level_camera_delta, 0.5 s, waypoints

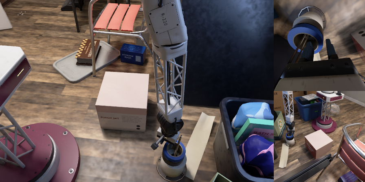R 154 903 491, 5 100 -3, -83 5 56, 38. Camera 1125, 0 73 69, 100 0 0

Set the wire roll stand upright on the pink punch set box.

R511352494502500504500
